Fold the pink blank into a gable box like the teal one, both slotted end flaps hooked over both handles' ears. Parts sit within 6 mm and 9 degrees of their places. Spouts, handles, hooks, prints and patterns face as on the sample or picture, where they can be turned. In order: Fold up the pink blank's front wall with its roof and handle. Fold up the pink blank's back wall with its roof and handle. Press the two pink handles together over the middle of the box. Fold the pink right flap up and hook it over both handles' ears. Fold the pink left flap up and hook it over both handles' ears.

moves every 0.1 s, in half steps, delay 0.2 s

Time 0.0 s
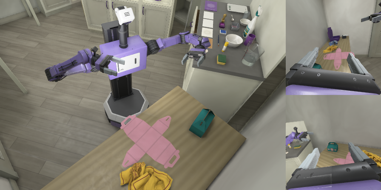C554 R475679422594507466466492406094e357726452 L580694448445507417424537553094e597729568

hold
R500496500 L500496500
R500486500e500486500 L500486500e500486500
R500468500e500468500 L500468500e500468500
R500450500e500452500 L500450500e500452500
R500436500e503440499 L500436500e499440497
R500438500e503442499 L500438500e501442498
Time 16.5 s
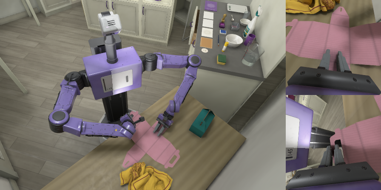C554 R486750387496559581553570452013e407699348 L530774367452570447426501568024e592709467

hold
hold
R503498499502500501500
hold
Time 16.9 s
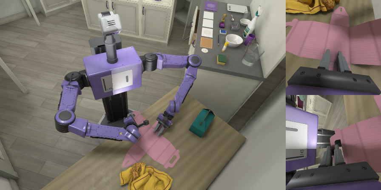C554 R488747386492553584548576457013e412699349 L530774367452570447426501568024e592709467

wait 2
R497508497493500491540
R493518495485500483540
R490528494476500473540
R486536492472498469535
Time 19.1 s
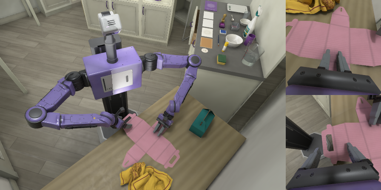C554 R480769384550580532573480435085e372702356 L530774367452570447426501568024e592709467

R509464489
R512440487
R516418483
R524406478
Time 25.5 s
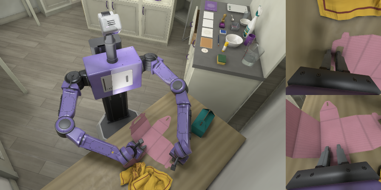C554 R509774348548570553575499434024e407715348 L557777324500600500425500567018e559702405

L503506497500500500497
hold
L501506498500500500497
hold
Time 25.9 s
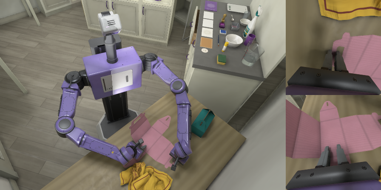C554 R509774348548570553575499434024e407715348 L558777324500600500425500566013e559702405

L501506498500500500497
L501506498500500500497
L501506498500500500497
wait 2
L501502498491500507500
L503500499481500514500
L503494499471500518500
L503486499462502519500
L500474500456502512500
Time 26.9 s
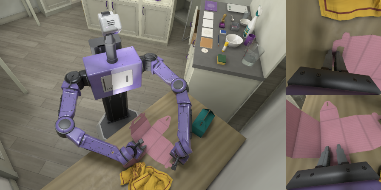C554 R509774348548570553575500434024e407715348 L558777324497600495425501566013e564702409

L500462500453504504500
L497450503453504494500
L494444504451506487500
L491440507451506482500
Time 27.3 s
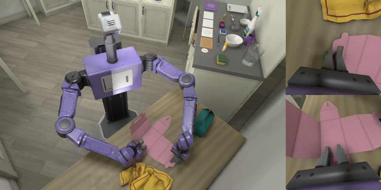C554 R509774348547570553575499434024e407715348 L558773324491596473425512566013e576699420

L487440510452508480500
L484440513455508479500
R499512502 L481440516455510477500
L478440517457510478500
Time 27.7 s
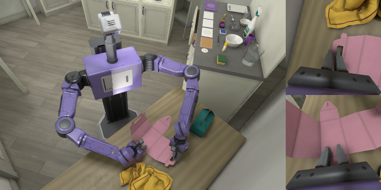C554 R509774348548570553575499434024e407715348 L557764325500587450430536562013e582695431

L475442520457512478500
L471446523458514476500
L470448525458514476500
L470454525462514478500
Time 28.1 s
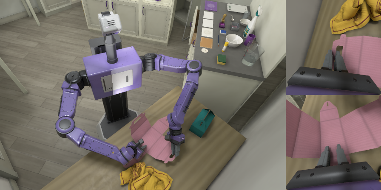C554 R509774348548570553575499434024e407715348 L553755328507572431439558554013e586693440

L472460521468512483500
L479474513479508489500
hold
hold
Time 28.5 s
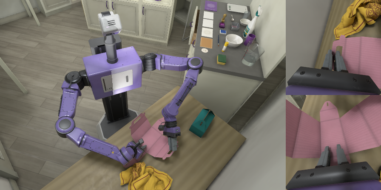C554 R509774348547570553575500434024e407715348 L549748332510556417450574544013e588695445

L498500499498502499500
hold
hold
hold
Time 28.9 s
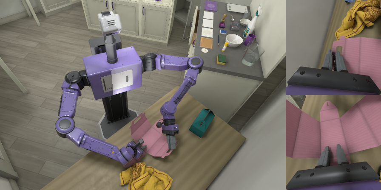C554 R509774348548570553575500433024e407715348 L548747333510552415452577542013e588695446

L504510500510500508540
L508520501517502518540
L512532503525502528540
L516536502531500534540
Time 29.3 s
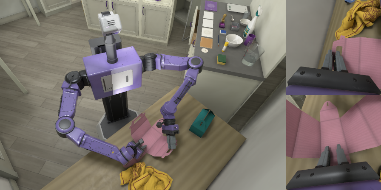C554 R509774348548570553575499433024e407715348 L548748333508555417450574545043e588695446

L519540501534500538532
L520542499535500540500
L523544496535500540500
L526546495535500540500
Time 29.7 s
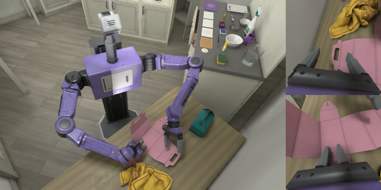C554 R509774348548570553575499433024e407715348 L551754333496569428438555556085e588694446

L526548494535500540500
L524546495535500542500
L519542497535500542500
L511536500535500542500
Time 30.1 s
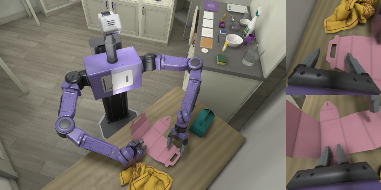C554 R509774348548570553575499433024e407715348 L555761333481579442429529564085e587696443

L506532500535500540500
L501528503535500540500
L499522502535500540500
L498518504533500540500
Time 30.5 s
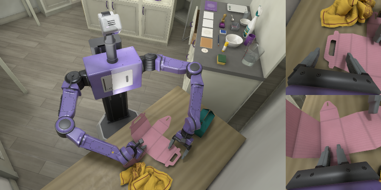C554 R509774348548570553575500433024e407715348 L557766333463582457425501566085e586701437

L495514507532500539500
L492508510529500536500
L489492511522500526500
L489472511
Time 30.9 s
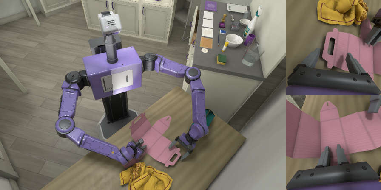C554 R509774348548570553575500433024e407715348 L556769334446579471428474564085e583705431

L489444511
L486422514
L479408519
L467402528
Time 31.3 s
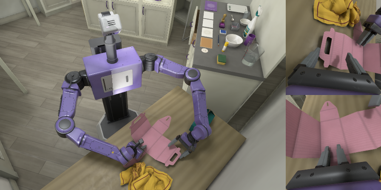C554 R509774348548570553575500434024e407715348 L555762336441577476430466562085e583703431

L456412538
L443426548
L435444558
L429458562
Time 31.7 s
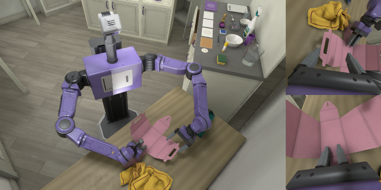C554 R509774348548570553575500434024e407715348 L549748341441577475429466562085e586697438

L427470563
L428478564500502500500
L433484557496502494500
L442488552491502490500
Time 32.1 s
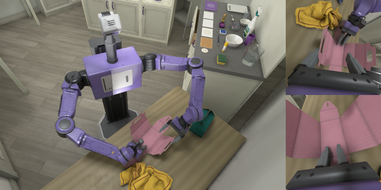C554 R509774348548570553575500434024e407715348 L538742351442577475429467562085e588694446

L457498536
L477498519495500496500
hold
hold
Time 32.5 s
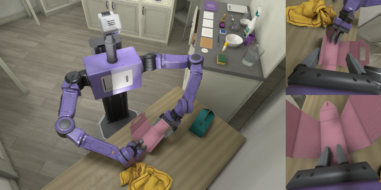C554 R509774348548570553575499434024e407715348 L530740358445579472428472564085e589693451

L501500498500500500500
hold
L501502498499500497460
L501506498490500487460
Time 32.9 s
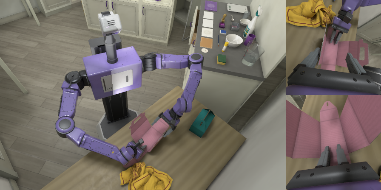C554 R509774348548570553575500434024e407715348 L530740358445579472428473564085e589693452

L500512500479500476460
L497516501474500470461
L497518503474500470500
L488518508485500483500
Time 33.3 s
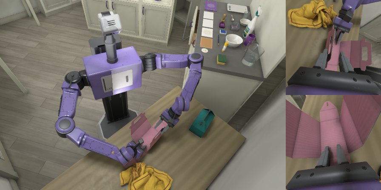C554 R509774348548570553575500434024e407715348 L530742358453581466426485566009e589693453

L481514514498500499500
L470514525514500514500
L464510530522500524500
L464508530524500527500
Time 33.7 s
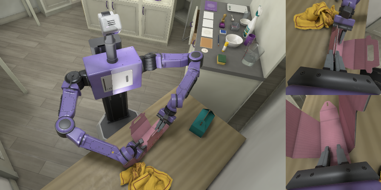C554 R509774348548570553575499434024e407715348 L528744360457582462425492566008e590693455

L470504525521500524500
L481502516515500517500
hold
hold
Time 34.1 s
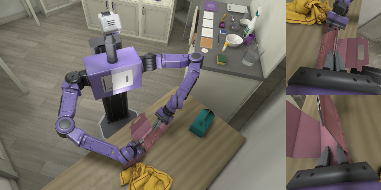C554 R509774348547570553575500434024e407715348 L523745364447580470427475564008e590694455

hold
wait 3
L498502499
L499504497
hold
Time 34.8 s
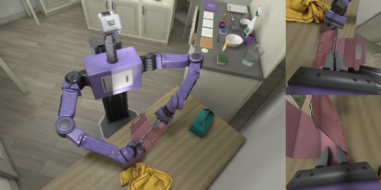C554 R509774348547570553575500434024e407715348 L522745365446579472428473564008e590694455

hold
L503480497509500510540
L505458498518498520540
L505442498525498528540
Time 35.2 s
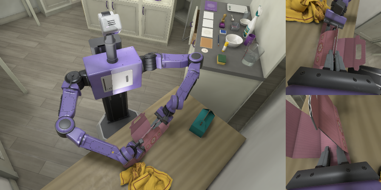C554 R509774348548570553575499434024e407715348 L522745365445579472428473564011e590694454

L502442501526500530540
L487460512522500526527
L470482526518500520500
L453500541512500513500
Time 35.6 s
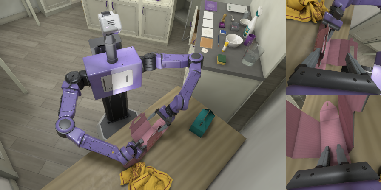C554 R509774348547570553575500434024e407715348 L523737365436574481432456559094e590694453

L442512552
L439524553
L443534548
L460532535494500493500
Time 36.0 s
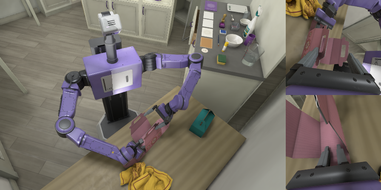C554 R509774348547570553575500434024e407715348 L516736371430570485436448556094e590695455

L476526521486500486500
L490516509478500476500
L497510501472500467500
L511502489468500463500
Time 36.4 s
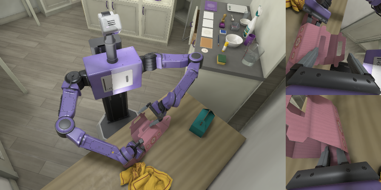C554 R509774348548570553575499434024e407715348 L509741377433572482433453558094e591695457

L524496478467500460500
L539492464468500463500
L548492457471500466500
L558496454476500473500
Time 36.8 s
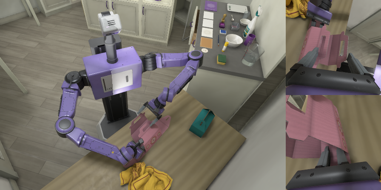C554 R509774348548570553575499434024e407715348 L511741375448580469426477564094e590692459

L561500456482500480500
L559502462488500487500
L551504471493500491500
L535504482496500494500
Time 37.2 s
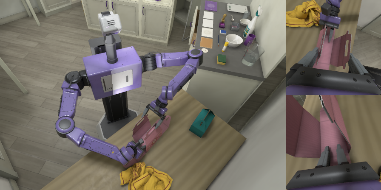C554 R509774348548570553575500434024e407715348 L519740369460582459425496566094e590691460

hold
L509502495
hold
hold
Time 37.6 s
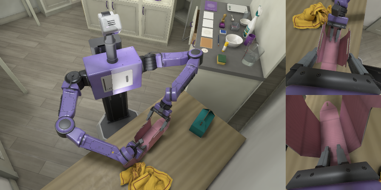C554 R509774348547570553575500434024e407715348 L525741366462582457425500566094e590692460

hold
R500510500499500502497 L502504501500500500490
L505506504500500500490
R500512500499500502497 L507512505500500500490
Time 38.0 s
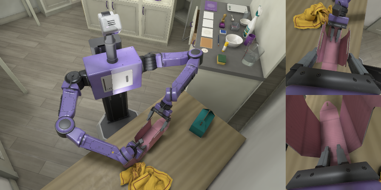C554 R509774348547570553575500434021e407715348 L525741366462582457425500566084e590692460

L507516505500500500490
R500512500499500502497 L505520504500500500460
R498510499 L505524504500500500490
R496506494 L504526502500500500490
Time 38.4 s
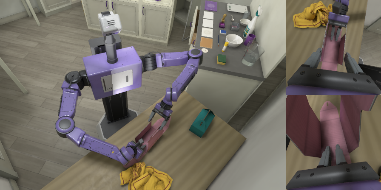C554 R509774348547570553575500434016e407715348 L526743367462582457425500566043e590693462

R490498487 L502526501500500500490
R478484474 L501524498500500500460
R467468460 L500522500500500500479
R454448444500500500500
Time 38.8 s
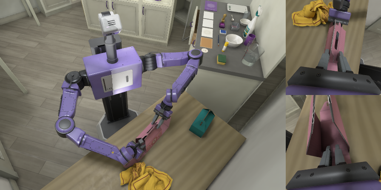C554 R508774347547571553575500434015e406714348 L526746367462582456425500566021e591694462

R441434433 L497514501502500501497
R433428421
R428426412503500499500 L501512498503500499504
R425426409
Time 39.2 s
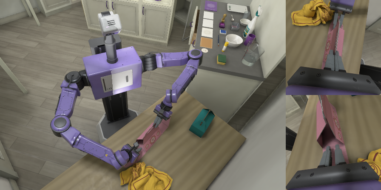C554 R499765338547571553575500434015e402710348 L526747367462582456425500566005e591694462

R427426409503498499500
R435434421 L498506499500500500497
R448448437
R467468460
